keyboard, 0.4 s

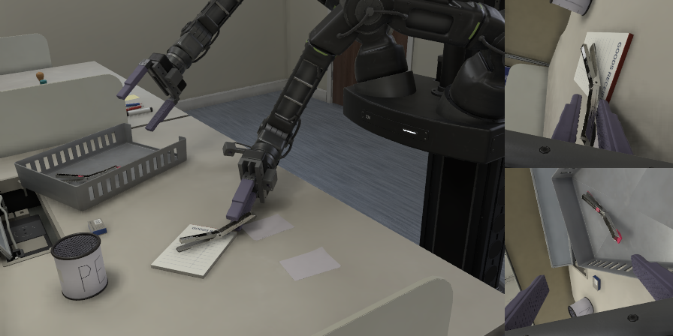R -299 354 1170, -54 56 -63, 37 83 42, 110. L -58 487 848, -35 35 -87, 7 93 35, 22. Camera 517, -2 41 91, 100 5 0

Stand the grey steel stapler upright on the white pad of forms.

L> a2 r5 w15
